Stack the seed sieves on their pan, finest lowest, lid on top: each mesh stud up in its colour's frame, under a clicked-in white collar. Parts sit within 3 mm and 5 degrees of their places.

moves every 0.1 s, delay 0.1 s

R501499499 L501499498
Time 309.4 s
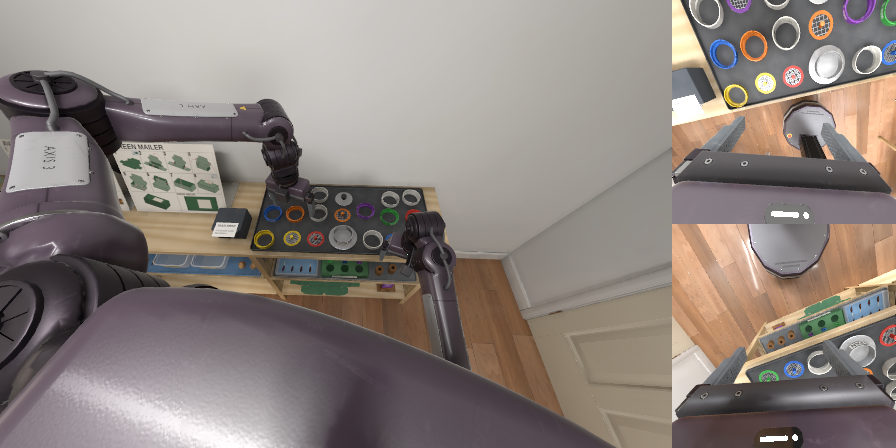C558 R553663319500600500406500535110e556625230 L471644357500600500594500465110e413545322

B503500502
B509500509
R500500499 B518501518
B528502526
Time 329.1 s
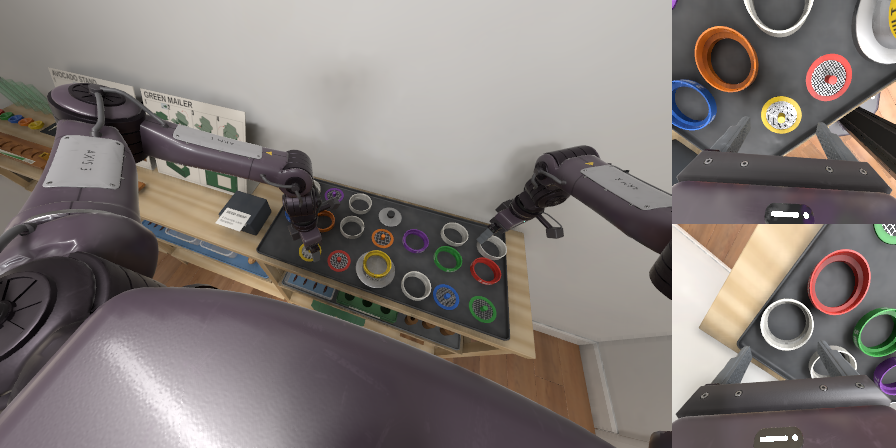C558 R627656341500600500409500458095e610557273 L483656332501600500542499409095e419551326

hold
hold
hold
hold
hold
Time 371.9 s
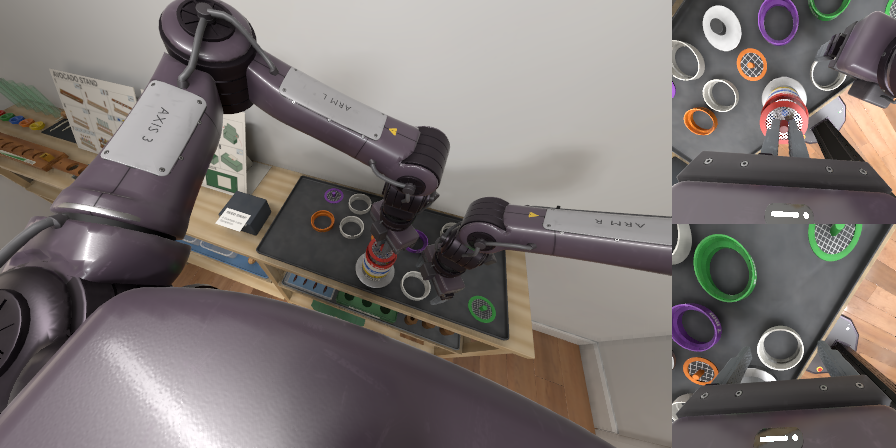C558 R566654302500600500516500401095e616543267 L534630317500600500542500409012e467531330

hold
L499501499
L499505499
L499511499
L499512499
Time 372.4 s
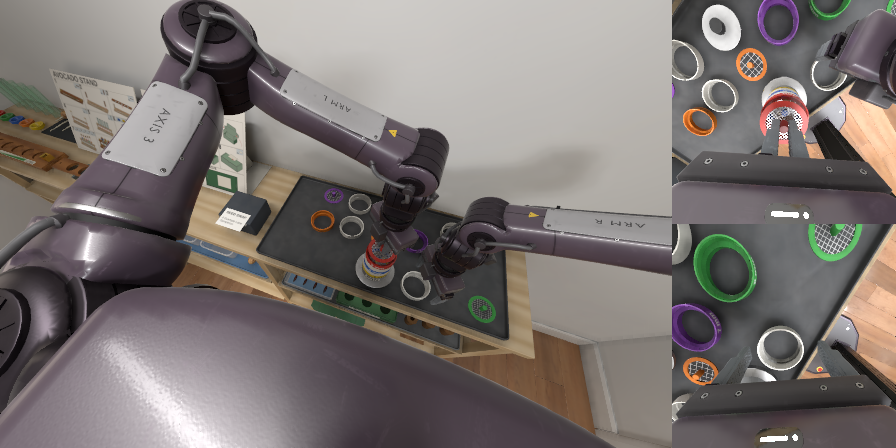C558 R566654302500600500516500401095e616543267 L534631317500600500542500409012e467532330

L499511499
L499508499
L499506499
L499504499
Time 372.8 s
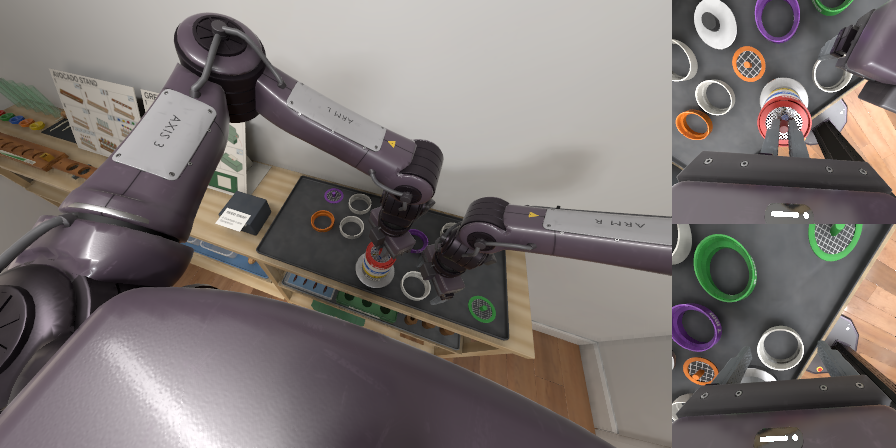C558 R566654302500600500516500401095e616543267 L534636317500600500542500409012e468535330

L499503499
hold
hold
L499500500
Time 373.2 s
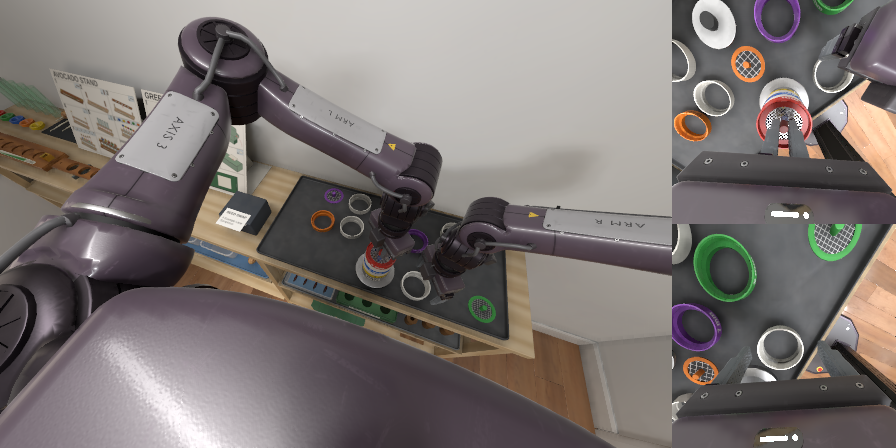C558 R566654302500600500516500401095e616543267 L534637317500600500542500409012e469536331

hold
hold
hold
L499499499
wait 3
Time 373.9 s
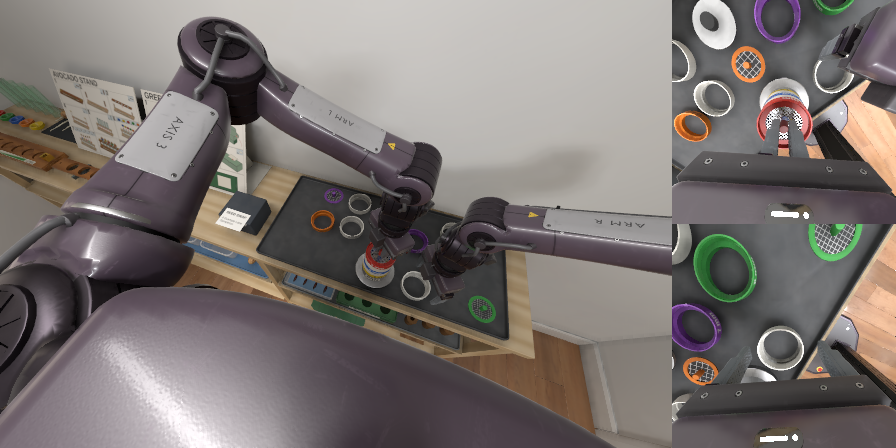C558 R566654302500600500516500401095e616543267 L534637317500600500542500409012e469536331

hold
L499500499500500500510
L499500499500500500508
hold
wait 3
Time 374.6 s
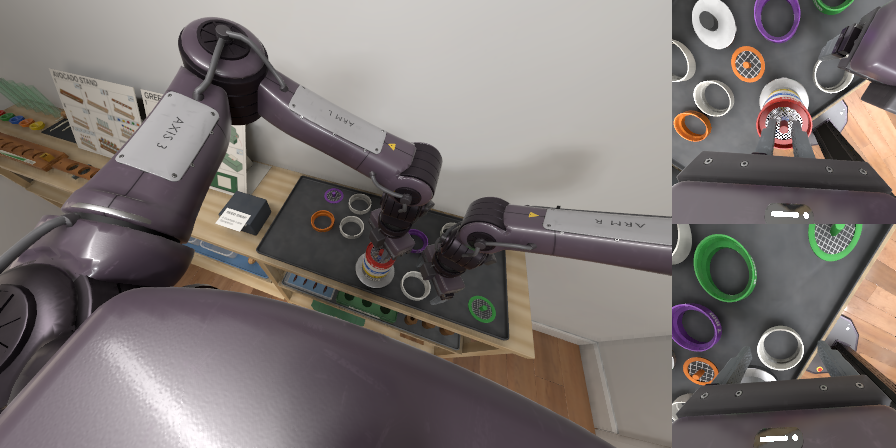C558 R566654302500600500516500401095e616543267 L534637317500600500542500409020e469536331

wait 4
L498493499500500500540
L497488500500500500540
L494486509500500500540
R498501500 L490486520500500500540
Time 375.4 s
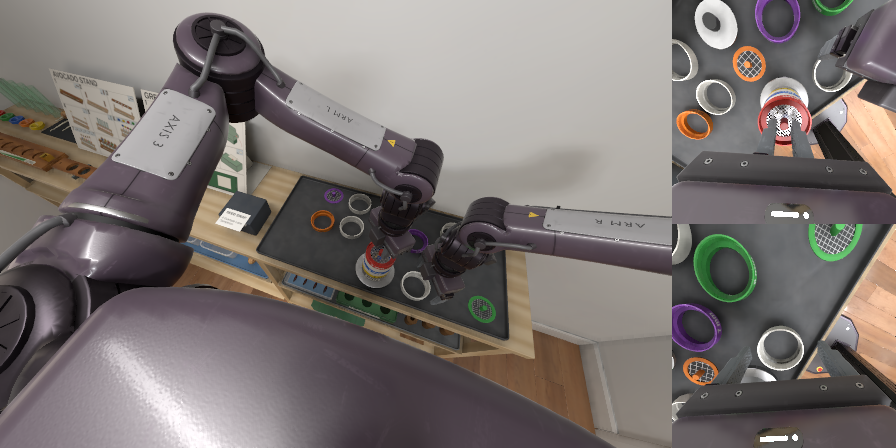C558 R566654302500600500516500401095e616543267 L534634317500600500542500409020e468535331

R492508501 L484488531500500499540
R486515503 L480491539500500500540
R487519503 L478496543500500500538
R492520501 L479504542e485499501
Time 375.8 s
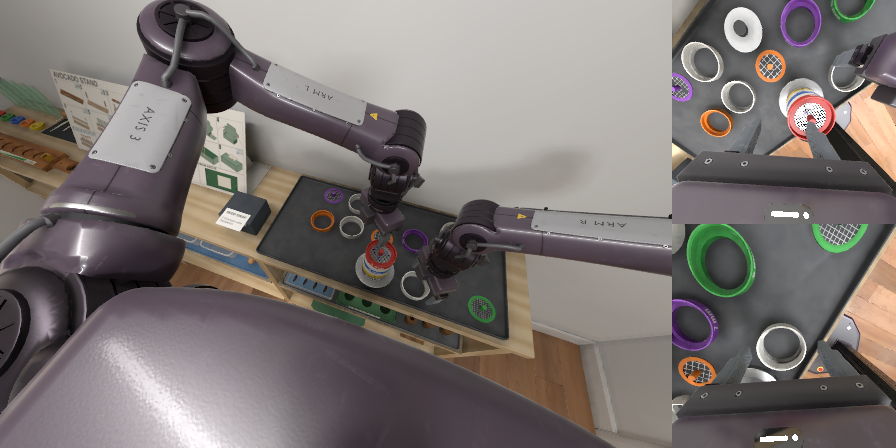C558 R563658303500600500516500401095e613546270 L528629330500600500542500409071e459532331

R497515500 L482516536
R500508499e501511499 L486526530
R500503499e503507498 L489537523
L491542517
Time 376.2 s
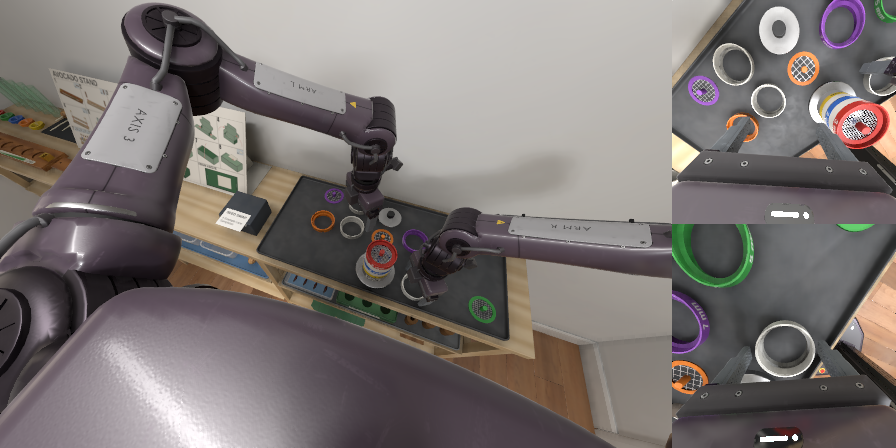C558 R561665303500600500517500401095e612551271 L520636346500600499542499409095e455534332

L493542511
L495536507
L497523504
L499511501
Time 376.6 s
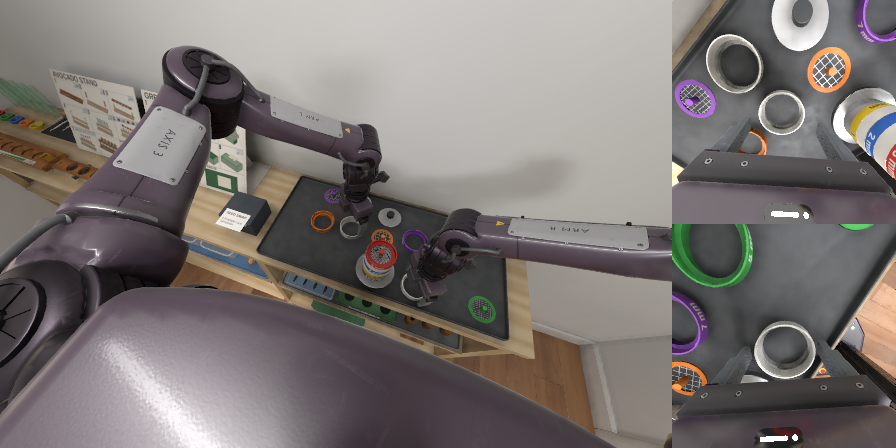C558 R561665303500600500517500401095e612552271 L517654352500600499542500409095e457545333

hold
hold
hold
R500500499
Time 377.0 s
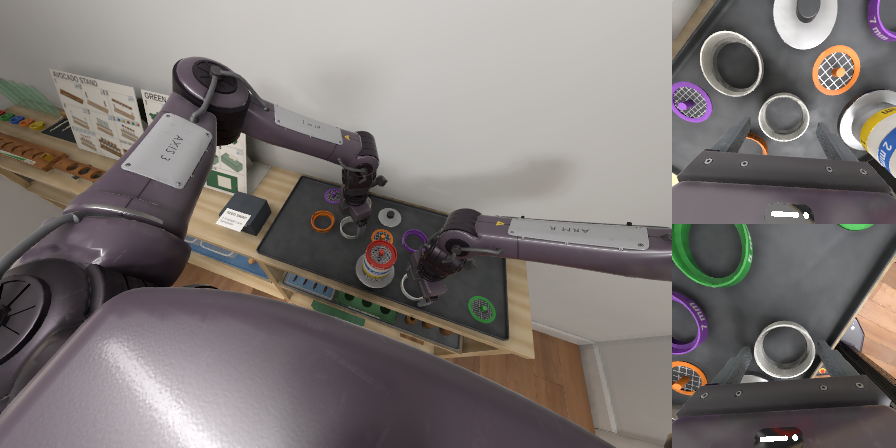C558 R561665303500600500517500401095e612552271 L517657353500600500542500409095e457547334

hold
hold
L500499499
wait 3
R500500499500500500476
hold
R500499499
hold
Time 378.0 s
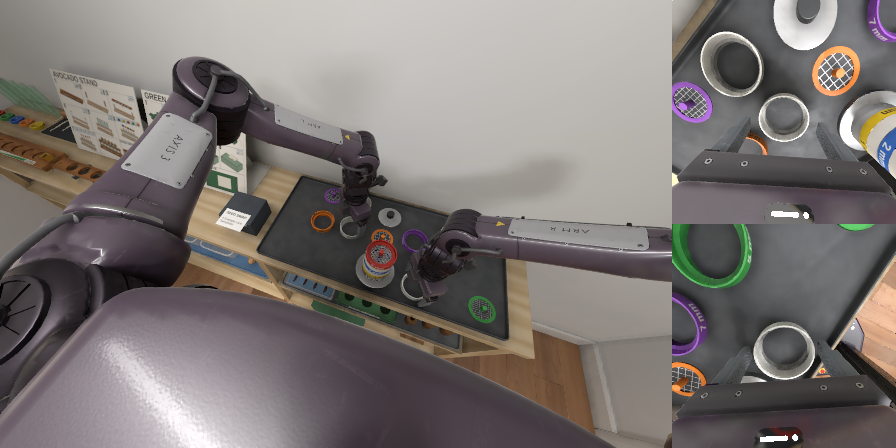C558 R562666303500600500516500401095e612552271 L517657353500600500542500409095e457547333

hold
hold
hold
hold
R500493499
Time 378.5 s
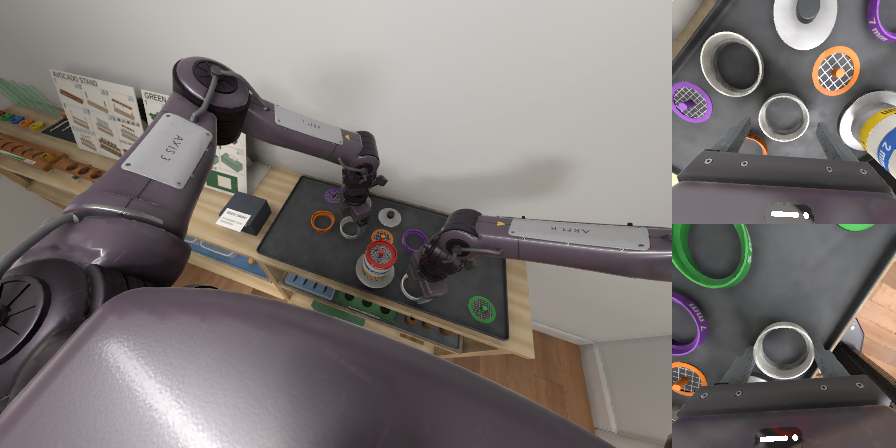C558 R562665303500600500516500401080e612552271 L517657353500600500542500409095e457547333

R500481499
R499466499
R499453499e505473492
R498446500500500500500e505469490 Le505499500
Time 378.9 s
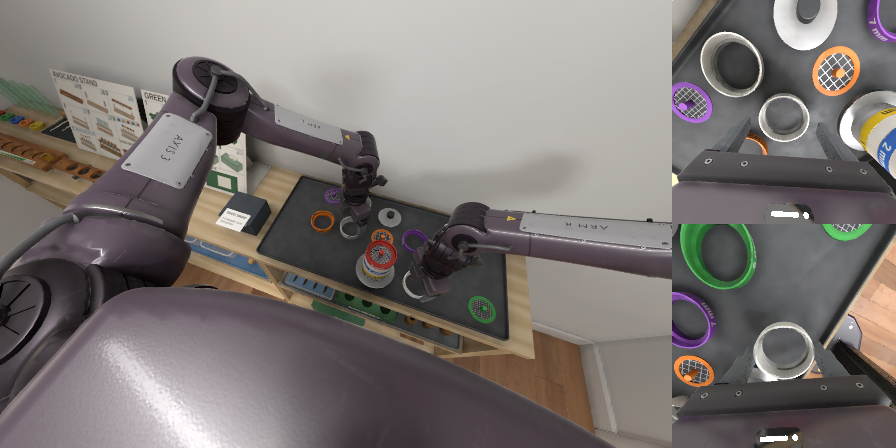C558 R562657303500600500516500401080e614548269 L517657353500600500542500409095e457547333

R496444501e502469491
R488449504
R477457510 L500500499
R465470517
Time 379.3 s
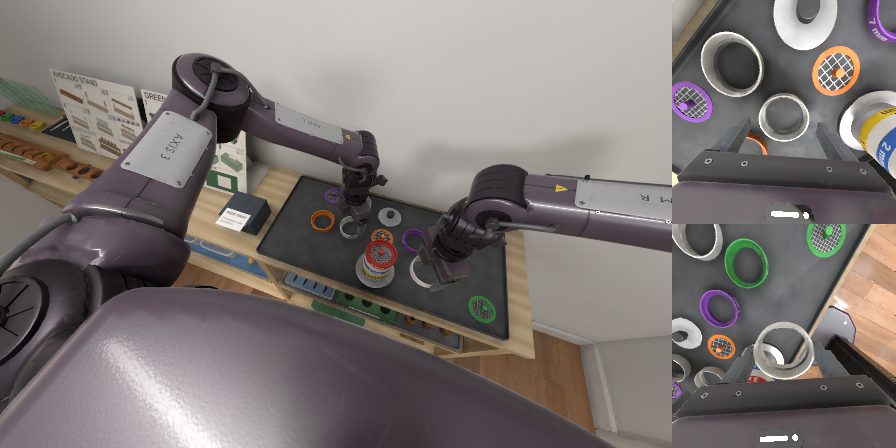C558 R559634304500600500516500401080e614534266 L517657353500600500542500409095e458546334

R455485522e462487532
R453498522e457490533
R459508519e462499528
R471511512e474506519
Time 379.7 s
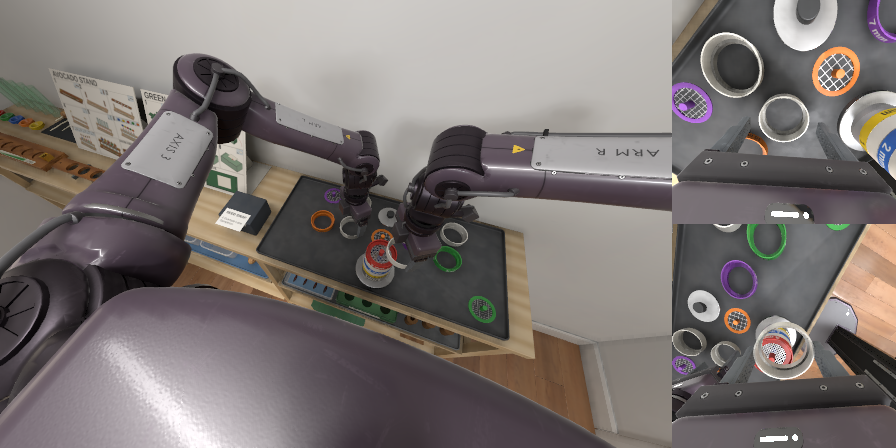C558 R542626313501600499516499401080e600528277 L517657353500600500542500409095e458546333

R485507506
R495503501
hold
hold
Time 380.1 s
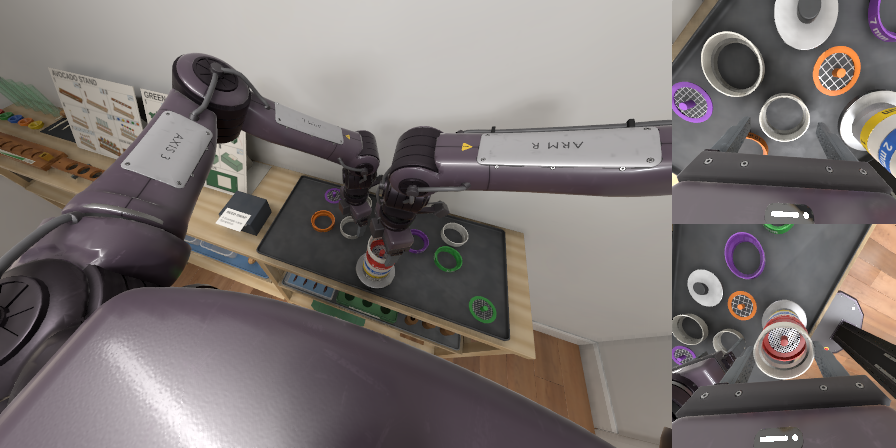C558 R534630316500600500516500401080e592530283 L517657353500600500542500409095e458546333

hold
hold
R501505499
R502510498
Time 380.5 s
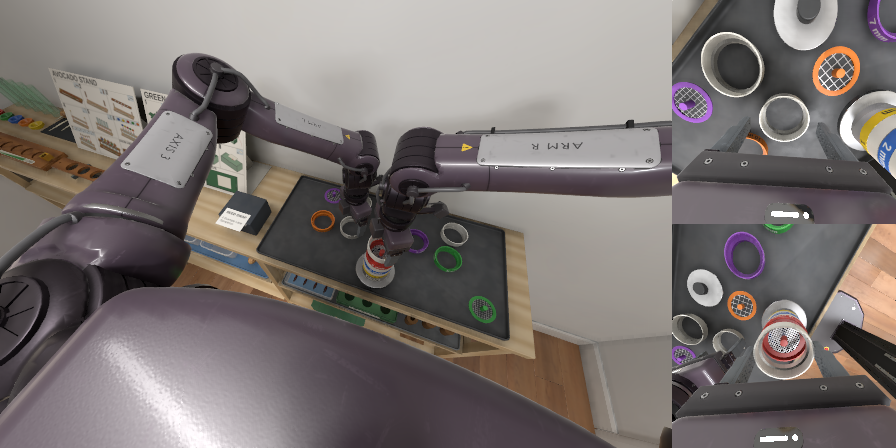C558 R534630317500600500516500401080e592530283 L517657353500600500542500409095e458546333

R501510498
R500509499
R500509499
R500509498
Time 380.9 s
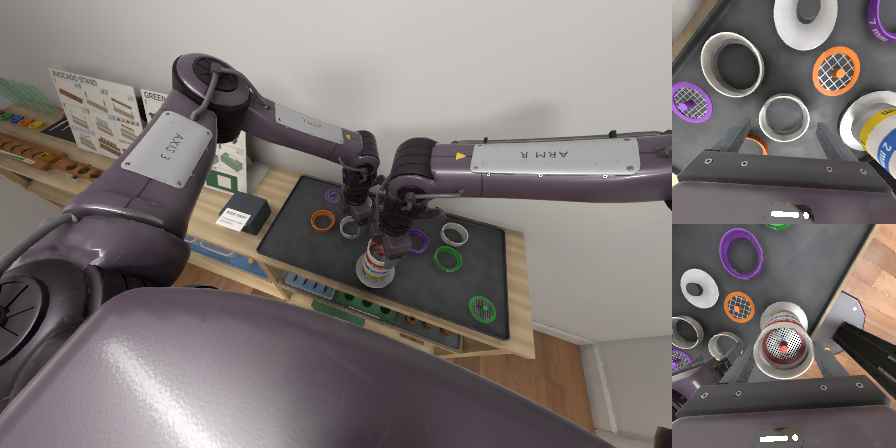C558 R534635316500600500516500401080e592533284 L517657353500600500542500409095e458546333

R500508498
R500510498
R500511498
hold
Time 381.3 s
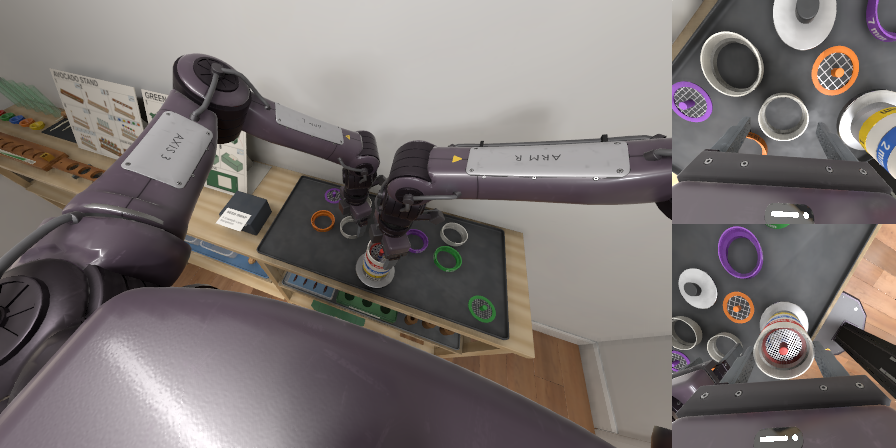C558 R534636317500600500516500401080e592534285 L517657354500600500542500409095e458546334

R500506498
R500502498
R500501498
hold
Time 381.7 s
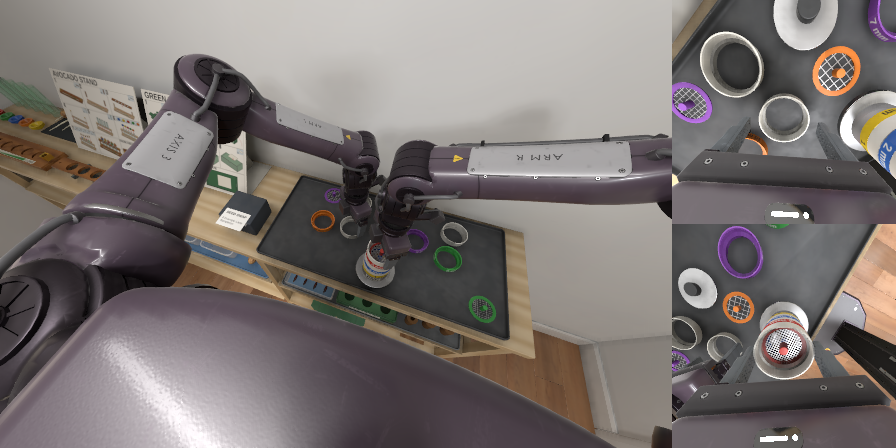C558 R534636317500600500516500401080e592534284 L517657353500600500542500409095e458546333

hold
hold
R500500498500500500515
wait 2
R500499498
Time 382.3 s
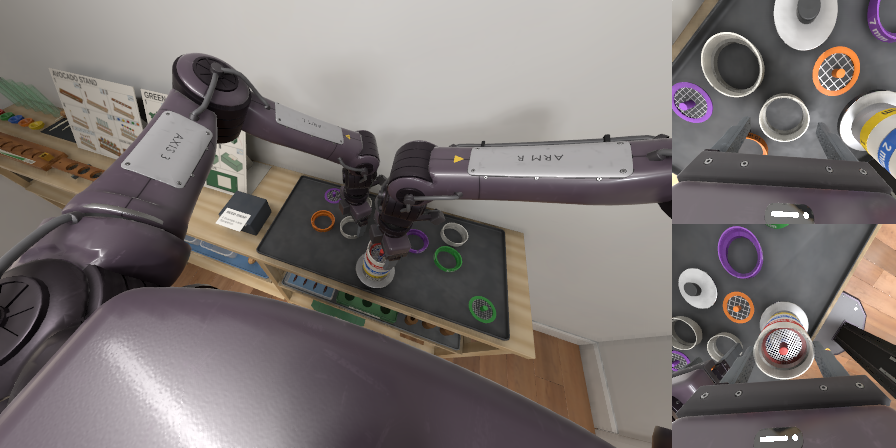C558 R534636316500600500516500401080e592534284 L517657353500600500542500409095e458546333

R500498499
R500497499
R500496499
R500494499
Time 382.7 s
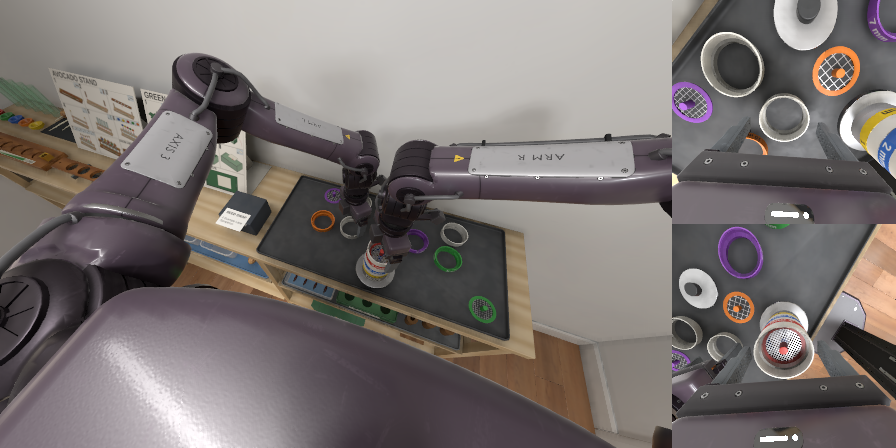C558 R534635316500600500516500401095e592533284 L517657353500600500542500409095e458546333

R501489499
R504485499
R514486501e509490492
R526491502e516492488
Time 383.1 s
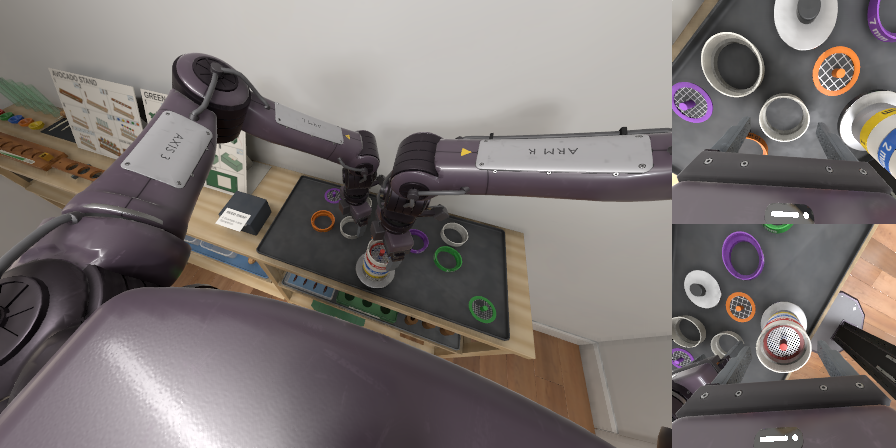C558 R535631316500600500516500401095e593531283 L517657353500600500542500409095e458546333

R537500504e521498486
R544510505e523504485
R547518505e523508485
R548524505e520511487
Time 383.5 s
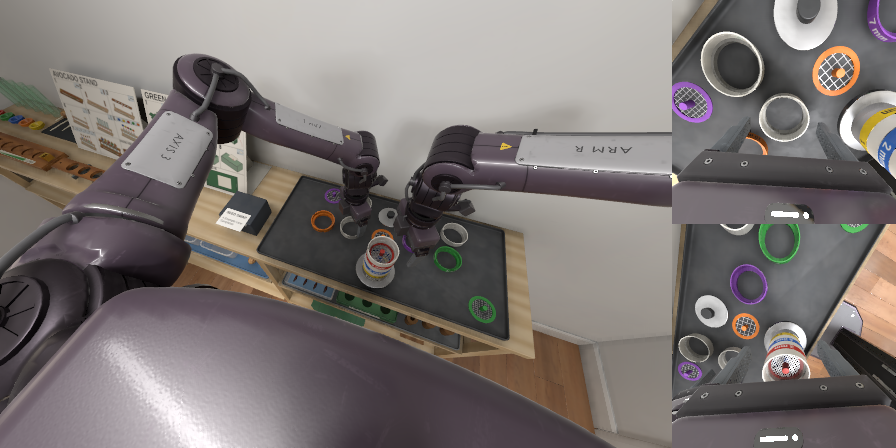C558 R550631319500600500516500401095e602530277 L517657353500600500542500409095e458546333

R547527506
R546529506
R545530505
R544530505
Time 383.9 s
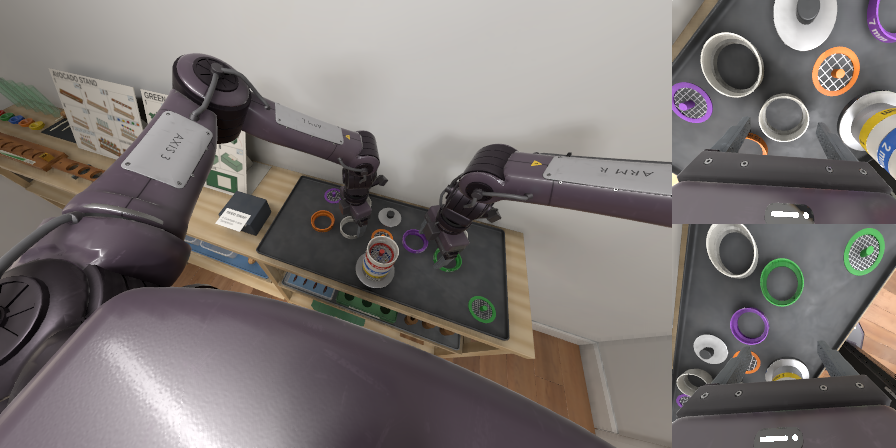C558 R570643321500600500516500401095e610535271 L517657353500600500542500409095e458546333

R539528505e509523495
R533523504
R520514502
R509506500
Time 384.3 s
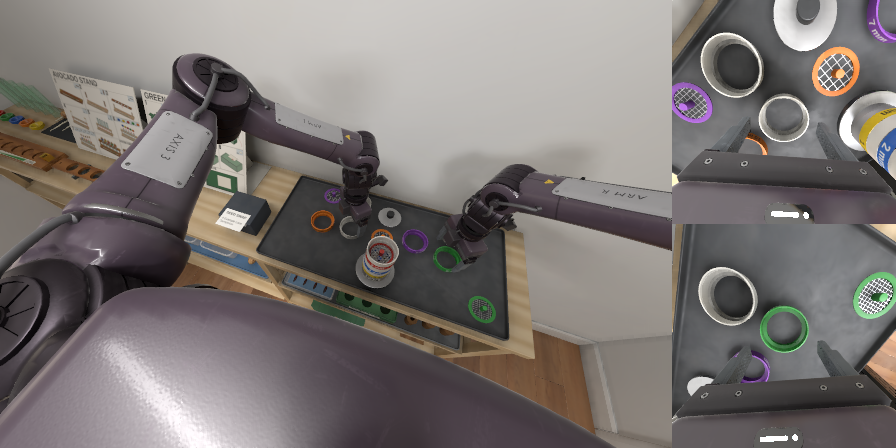C558 R588655324500600500516500401095e614544268 L517657353500600500542500409095e458546333

hold
R499500499
hold
hold
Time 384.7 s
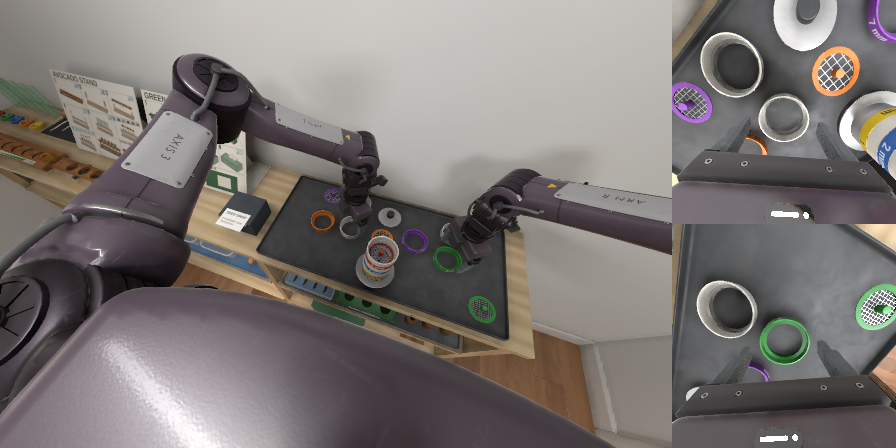C558 R590657324500600500516500401095e615545268 L517657353500600500542500409095e458546333

hold
hold
R498498499
hold
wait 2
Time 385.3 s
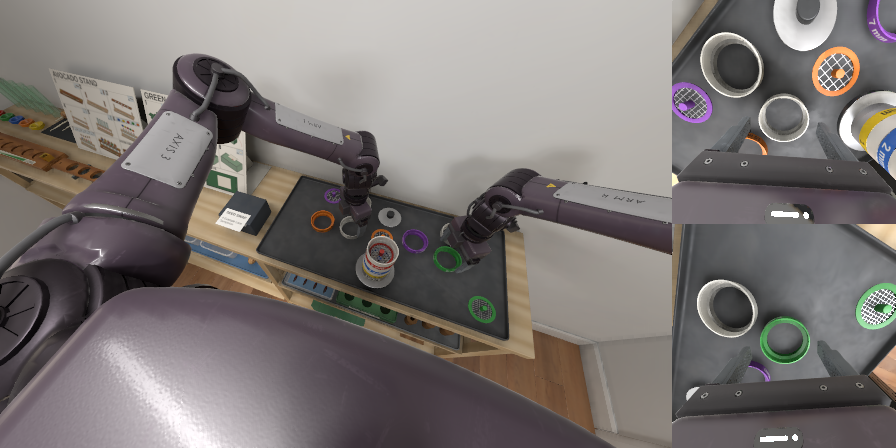C558 R590657324500600500516500401095e615545268 L517657353500600500542500409095e458546333

R499507499
R499515499
R499517499
R500514499e498513504
